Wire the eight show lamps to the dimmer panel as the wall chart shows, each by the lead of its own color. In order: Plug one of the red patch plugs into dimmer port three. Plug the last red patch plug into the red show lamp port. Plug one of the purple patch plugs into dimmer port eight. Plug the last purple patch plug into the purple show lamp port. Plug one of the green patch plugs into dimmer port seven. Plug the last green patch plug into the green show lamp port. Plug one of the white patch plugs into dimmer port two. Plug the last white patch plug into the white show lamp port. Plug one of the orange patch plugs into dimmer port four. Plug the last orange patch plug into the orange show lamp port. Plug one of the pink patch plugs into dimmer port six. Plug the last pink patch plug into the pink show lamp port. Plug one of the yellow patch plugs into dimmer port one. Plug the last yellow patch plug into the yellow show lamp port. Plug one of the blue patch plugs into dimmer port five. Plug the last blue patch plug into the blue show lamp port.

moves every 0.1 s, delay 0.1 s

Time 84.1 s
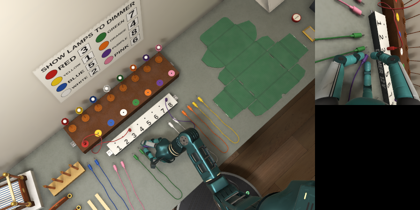C573 R486853313429564529502461592020t500482652i515509652m484509653e562809256

Rt500499501
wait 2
Rm501500500
Rt500502501i498499500m503498500
Rt500504500i496498500m504497500
Rt500505500m505497500
R500501500t500505500i496498500m505497500
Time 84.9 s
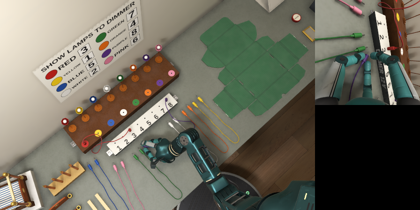C573 R486853313429564528502461592015t500485653i514508652m486508653e562809256

Rt500501500m501499499
Rt500503498i496498498m506497497
Rt500506496i493496496m510494494
Rm509495495
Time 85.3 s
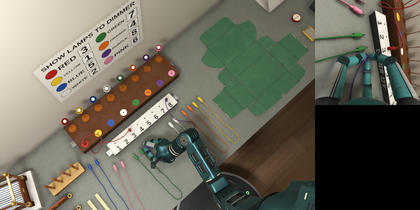C573 R486853313429564529502461592010t500487653i510506652m487507653e562809256

Rt500507497i495497497m509495495
hold
hold
R500498500
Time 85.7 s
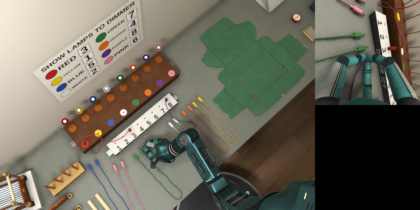C573 R486853313429564529502461592004t500487652i504502648m489507652e562809256

R500494500
R500489500
R500483501
R501470503503501502500
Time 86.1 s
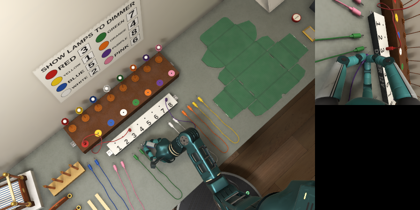C573 R486851313429564529502461592004t500487652i504502648m489507652e562809256

R501457507506503504500
R501453514507506504500
R501456523507509504500
R503463533505513504500
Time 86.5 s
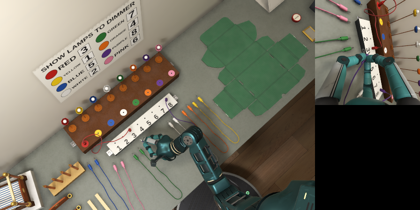C573 R486835316428559536508456589004t500487652i504502648m489507652e562809256

R506473540503517503500
R515491539500521502500
R523510534497522501500
R524529524494518499500
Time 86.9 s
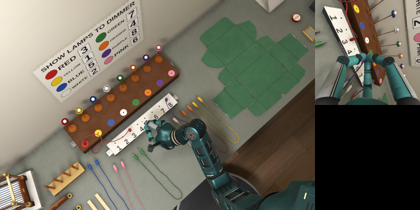C573 R490824331436555554529453583004t500487652i504502648m489507652e561808260

R518539515492512498500
R511541507492507497500
R505534504494503497500
R501524501
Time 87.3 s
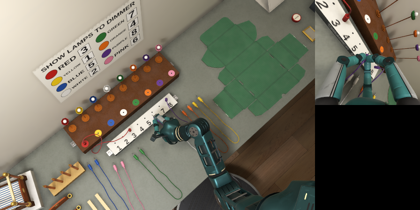C573 R498838339448562559544460580004t500487652i504502648m489507652e562808260

R500515500m507495496
R500510499
R500507500
R500505500
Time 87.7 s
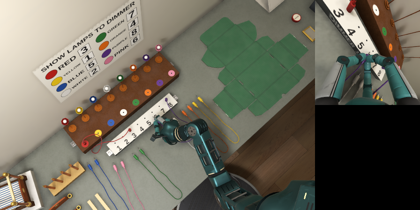C573 R498846339449564558544461581004t500487652i504502648m489507652e562808260

R500506500499500500500
hold
hold
R500506499t500505498m505496498
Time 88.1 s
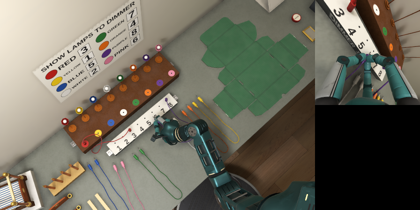C573 R498846339449563558544461581004t500487652i504502648m489507652e562808260

R501507498t500502499i499500500m502499499
R501508498t500499500i501500500m499500500
R502510497t500499500i501501500m499501500
R502511497t500498500i502501501m498501500
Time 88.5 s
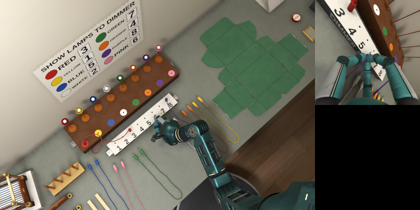C573 R498847339449563558544461581005t500486653i505503648m488507652e563808260

R501511498t500498500i501501501m498501500
R500509500i498499498
R500509500i496498498
Ri495497498
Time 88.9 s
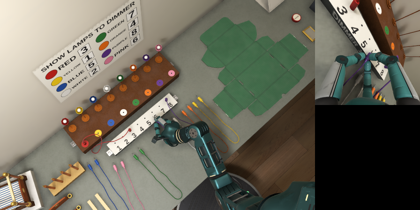C573 R499848338448563558544461581014t500484653i512507650m486508652e563808259

Rt500503500i504502502m502499500
Rt500506500i504503503m504498500
hold
Rt500506500i502501501m504497500
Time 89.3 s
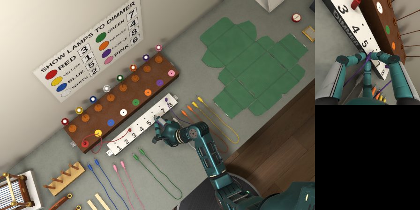C573 R499849338449563558544461581015t500486653i516509651m487508652e563809259

Rt500506500m504497500
Rt500506500m504497500
Rt500501500m505497500
Rt500502499m503498500
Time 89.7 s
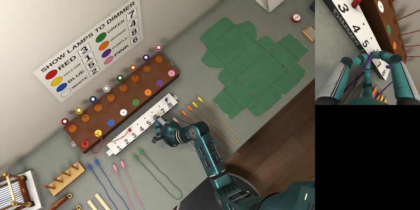C573 R499850338449563558544462581010t500493653i520511653m491505653e563808259

Rt500505497i494497498m505497497
Rt500510495i489494495m509495493
Rt500511494i486492493m512493491
Rt500511494i487492494
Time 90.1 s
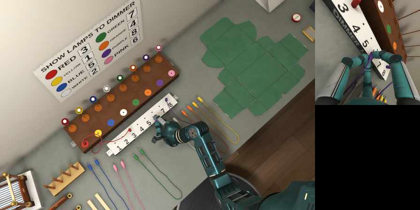C573 R499849338449563558544462581008t500494653i520511652m493504653e563808259

hold
hold
R500498499t500518489i478487488m521488484
R500494499t500528480i466480476m532482471
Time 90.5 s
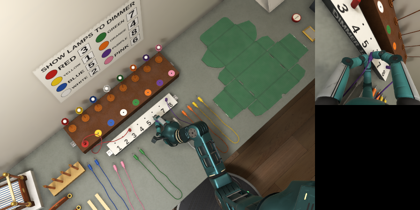C573 R499849338449563558544462581007t500494652i519511652m493504652e563808259

R500490500t500531476i463479470m536479464
R500487501t500526481i469482477m531482472
R500484500t500523485i474485483m526485478
R500481501500501500500
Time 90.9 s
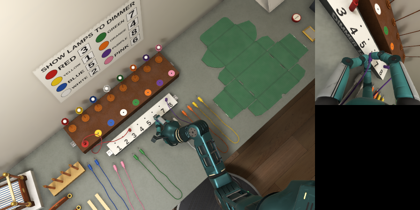C573 R499846338449564558544462581004t500495652i516509651m494504651e563808259

R500473506496507499500
R500467513493514499500i474485482
R500471518489521499500
R500480519486526499500
